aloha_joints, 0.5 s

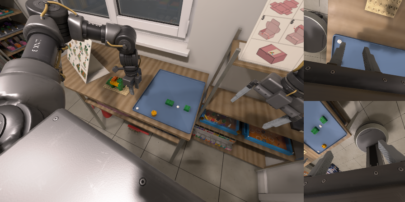R joints 134 22 -130 115 -40 31 -157, 468 -131 286, -5 21 -98, -32 -93 -18, 110. L joints 104 50 -118 111 -71 2 65, 475 367 112, 0 0 -100, 99 10 0, 42. Torso joints 716. Camera 115 39 624, 53 31 -79, 51 -86 0
[1.816, 0.878, -2.051, 1.934, -1.247, 0.039, 1.130, 0.39, 2.344, 0.378, -2.265, 2.004, -0.706, 0.546, -2.734, 1.00, 0.716]

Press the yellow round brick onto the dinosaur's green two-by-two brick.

[1.716, 0.624, -2.002, 2.056, -1.207, -0.054, 1.499, 0.39, 2.344, 0.378, -2.265, 2.004, -0.706, 0.545, -2.734, 1.00, 0.716]
